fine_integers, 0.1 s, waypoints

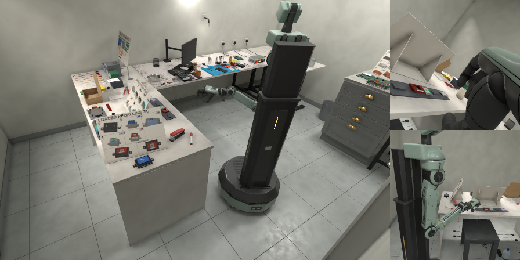R 253 487 167, 22 62 -76, 21 73 65, 35, tips 20 19 135, 21 93 136, 8 52 89, -13 48 80. Base. Camera -1400 685 1019, 81 -8 -58, -7 -100 4
25265,48750,16724,4209,27951,10319,3482,2039,1883,13457,2059,9325,13627,817,5226,8939,-1343,4846,7971,0,0,0

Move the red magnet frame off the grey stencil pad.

25283,48768,16686,4204,27956,10313,3429,1934,1897,13465,2055,9321,13631,817,5227,8949,-1343,4855,8022,8891,534,1292
